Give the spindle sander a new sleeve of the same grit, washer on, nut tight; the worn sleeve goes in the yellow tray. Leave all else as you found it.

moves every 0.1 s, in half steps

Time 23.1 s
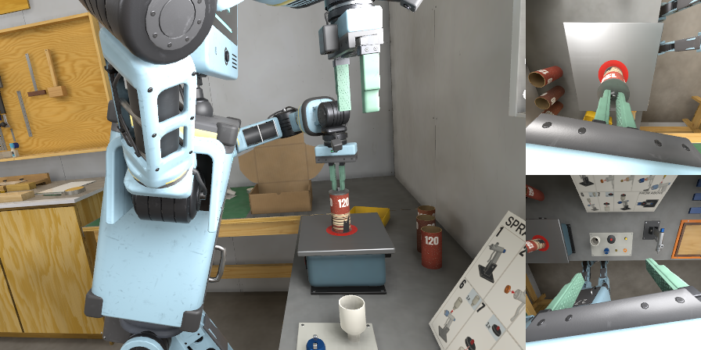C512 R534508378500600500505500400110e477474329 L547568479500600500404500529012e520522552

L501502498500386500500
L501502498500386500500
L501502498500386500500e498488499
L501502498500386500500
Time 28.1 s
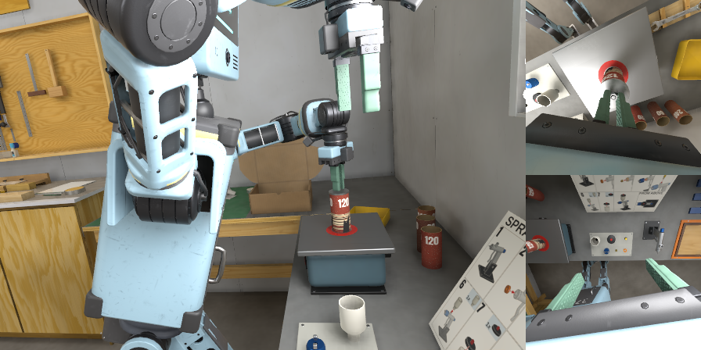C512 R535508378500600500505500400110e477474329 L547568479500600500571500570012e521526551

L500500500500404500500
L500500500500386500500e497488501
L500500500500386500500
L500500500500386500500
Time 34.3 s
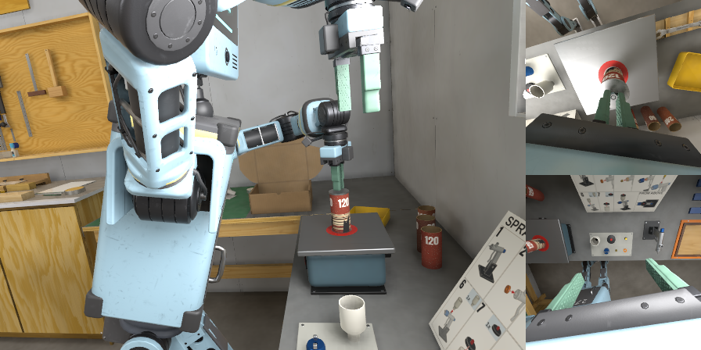C512 R535508378500600500505500400110e477474329 L547568479500600500552500586012e521526551

L500500500500386500500
L500500500501386498500e497488501
L500500500501384498500
L500500500500384500500
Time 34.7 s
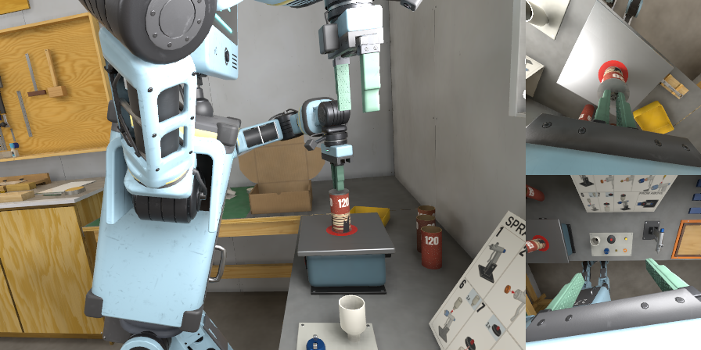C512 R534508378500600500505500400110e477474329 L547568479500600500468500595012e521524551

L501500498500384500500e498484499
L501500498501384498500
L501500498501382498500
L501500498500384500500
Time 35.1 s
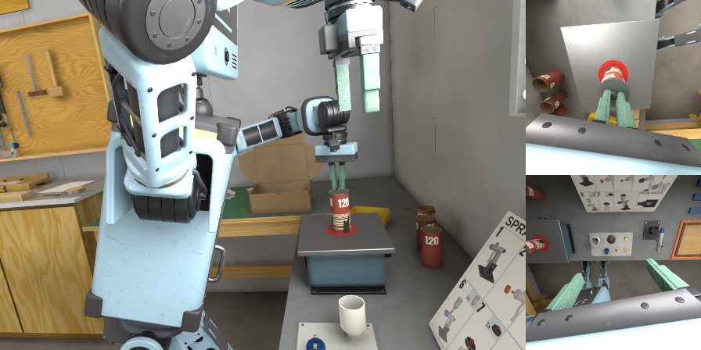C512 R534508378500600500505500400110e477474329 L547568479500600500407500536012e520522552

L501500498500386500500e498486499
L501500498500384500500
L501500498500384500500
L501500498502384501500e498486499
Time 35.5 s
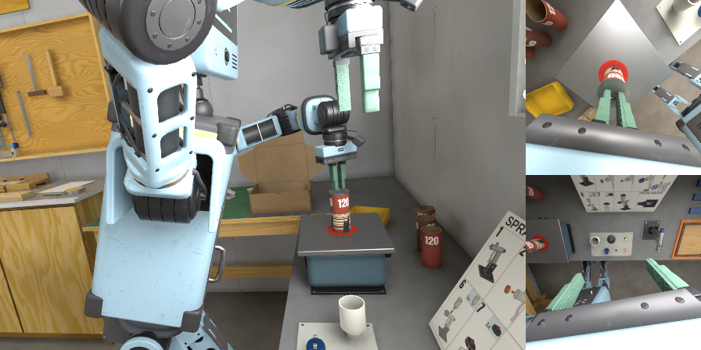C512 R534508378500600500505500400110e477474329 L547568479500600500412500452012e520520552

L501500498502384501500
L501500498500382500500
L501500498500384500500e496482498
L501498498500384500500
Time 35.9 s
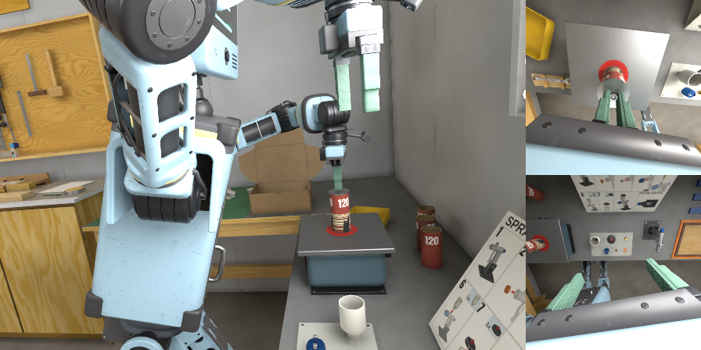C512 R534508378500600500505500400110e477474329 L547568479500600500481500402012e519516552

L501498498501384498500
L501496498500386500500
L501496498500384500500e496480498
L501494498501384498500
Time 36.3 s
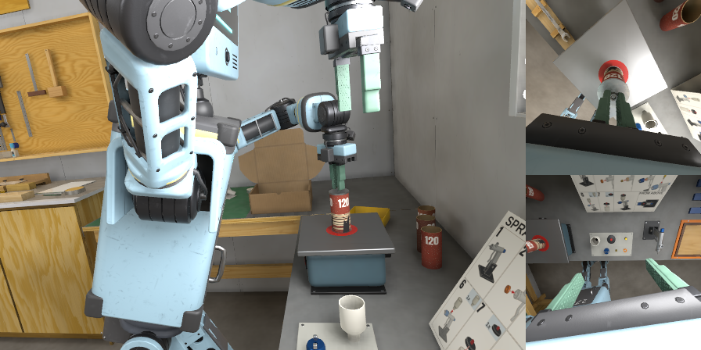C512 R535508378500600500505500400110e477474329 L547568479500600500562500422012e519513551

L501492498500384500500
L501492498500392500500e496480494
L500498500502432501500e498486495
hold
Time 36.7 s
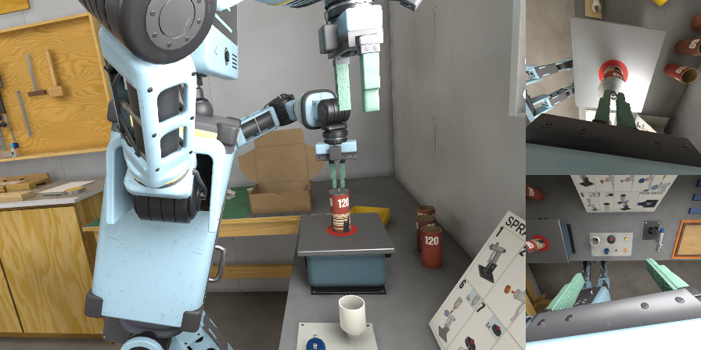C512 R534508378500600500505500400110e477474329 L547567479500600500596500473012e518509551

L499502502500496500500
hold
L500500500
L500498500
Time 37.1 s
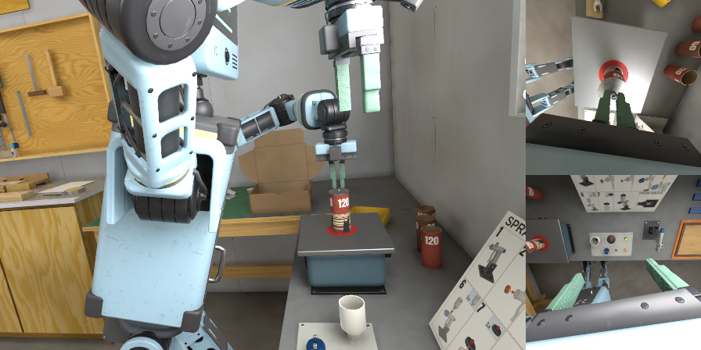C512 R534508378500600500505500400110e477474329 L547567479500600500597500474012e518510551

L500482500
L496470505500502500500
L483484527500506500500
L468510549500508500500
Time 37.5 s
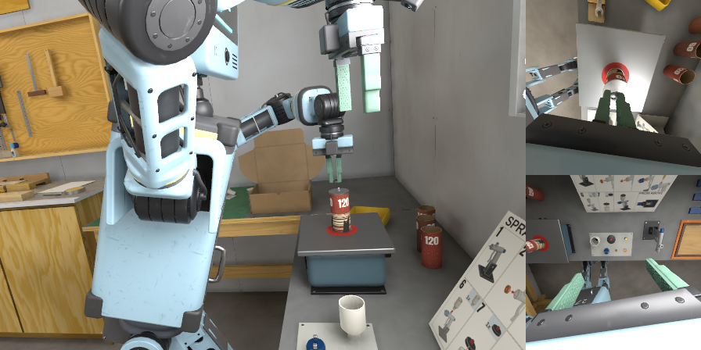C512 R535508377500600500505500400110e477474329 L545564483500600500596500471012e516508553

L458532566500510500500e459514564
L452542574500514500500
L448546577499514502500
L452546573500512500500
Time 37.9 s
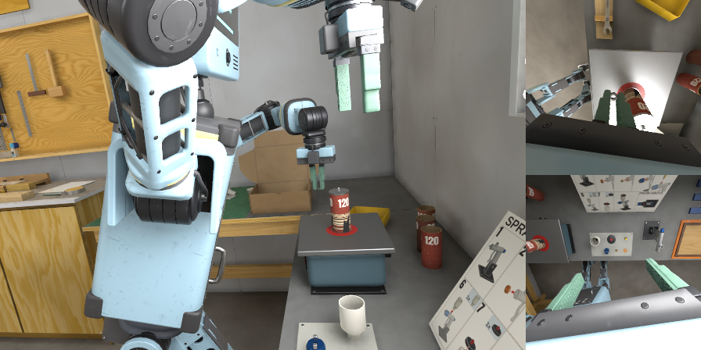C512 R534508378500600500505500400110e477474329 L534573499500600499593499462012e505514569

L460562561502510501500
L468576549502510501500
L481580526
L494576508e500532504
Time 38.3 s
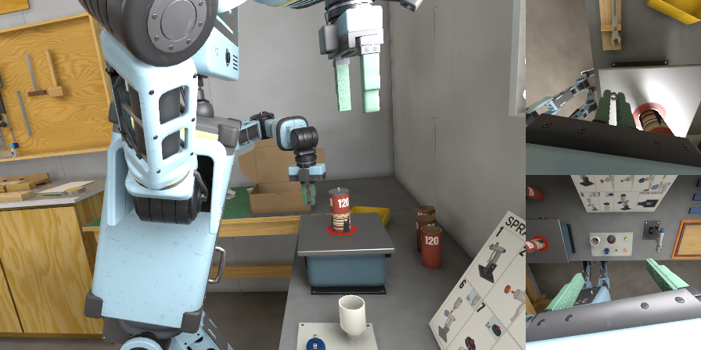C512 R534508378500600500505500400110e477474329 L528589507500600500590500457012e497523578

L500562500e508520497
L500544500
L500534500
L500530500
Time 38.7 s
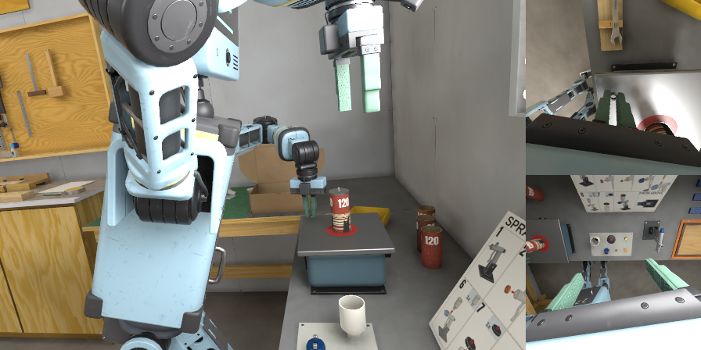C512 R534508378500600500505500400110e477474329 L528598507500600500590500457012e498527577

L500520500
L500506500500500500518
hold
hold
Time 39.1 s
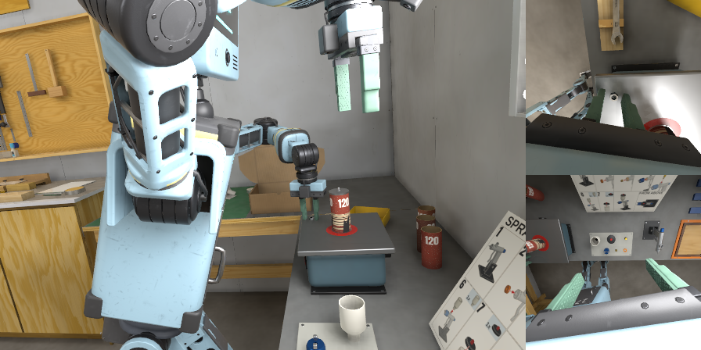C512 R534508378500600500505500400110e477474329 L528600507500600500590500457030e498528577

hold
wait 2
L503476499
L503448499
L500420500
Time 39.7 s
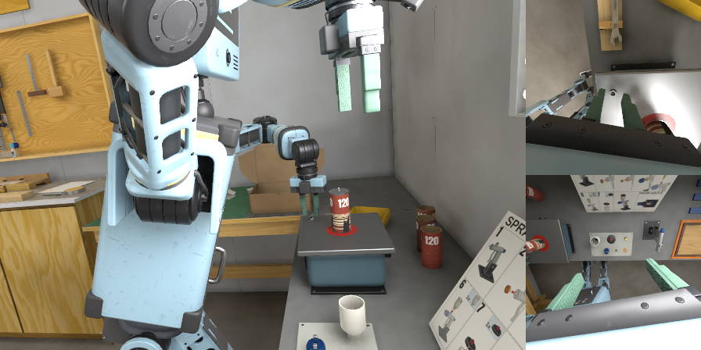C512 R535508378500600500505500400110e477474329 L529594507500600500590500457030e498526577

L500406500e488456501
L502400496e489448499
L507402490500500500512
L521418470
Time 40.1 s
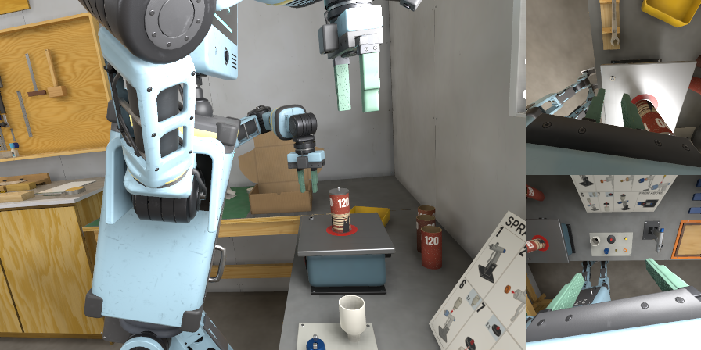C512 R534508378500600500505500400110e477474329 L529573506501600500590499457034e496516577

L535438448499500502522
L548462427
L554482419500500500514
L554494419e562478421
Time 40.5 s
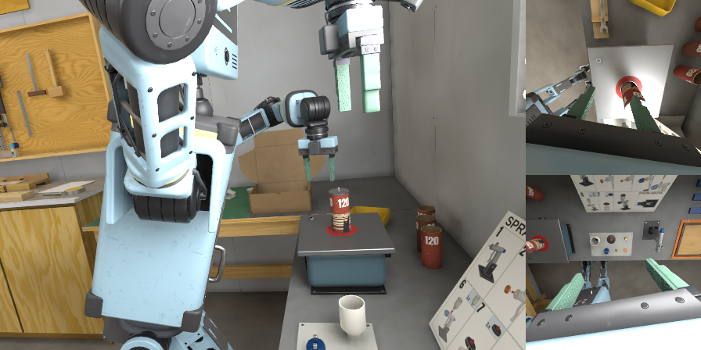C512 R535508378500600500505500400110e477474329 L538564492500600500590500457070e508510564

L549498424500500500504e553486425
L535510444e541502442
L523520465e522504466
L511536485e512512488
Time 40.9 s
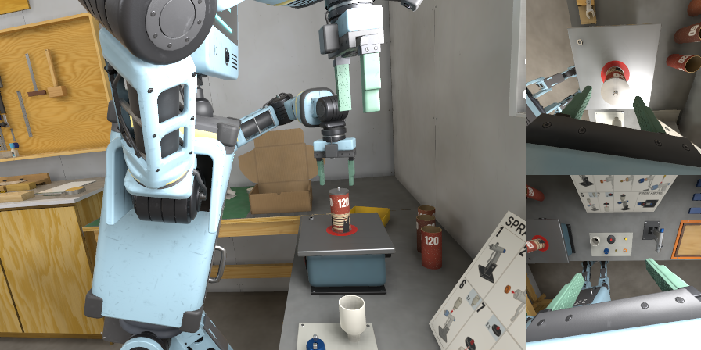C512 R535508378500600500505500400110e477474329 L546566479499600500590501457074e517509551

L504532497e507518499
L499524502e504514502
Le499502502
hold
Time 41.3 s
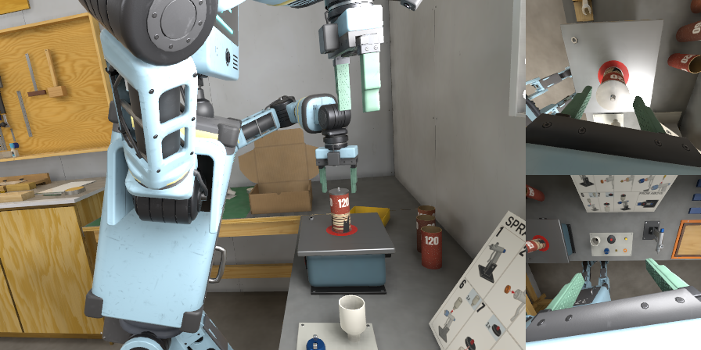C512 R534508378500600500505500400110e477474329 L547570479500600500590500457074e518511551

hold
hold
L500500500501500498478
hold
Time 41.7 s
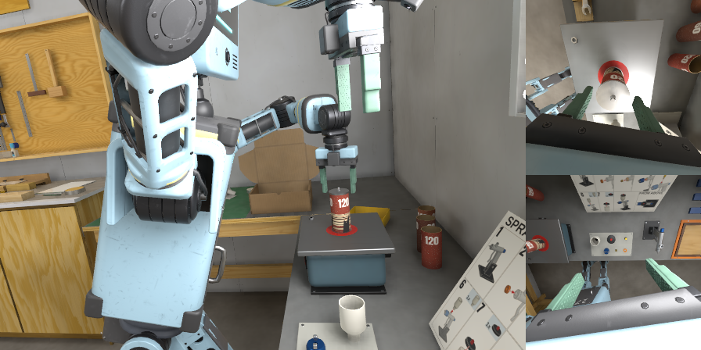C512 R535508378500600500505500400110e477474329 L547571479500600500590500457064e518511551

L498500499500500500500
hold
L500500500
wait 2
L500478500
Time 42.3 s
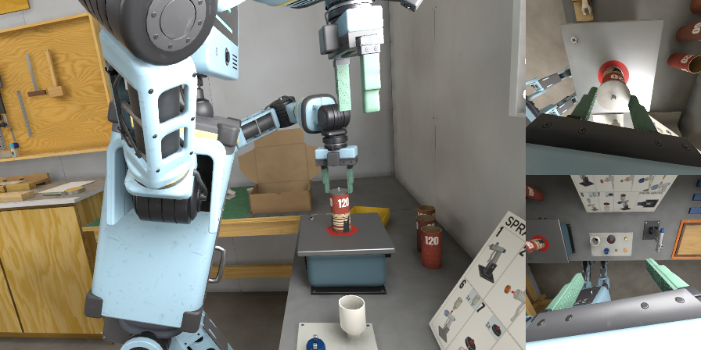C512 R535508378500600500505500400110e477474329 L547570479500600500590500457056e518511551

L505458504
L526462521
L546480539
L562508551
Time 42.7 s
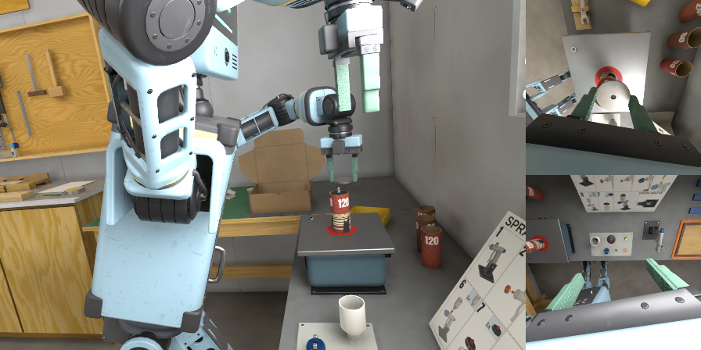C512 R534508378500600500505500400110e477474329 L554564485500600500590500457056e517510553

L570530557
L568546557
L562552551e504526506
L546570539e505530504
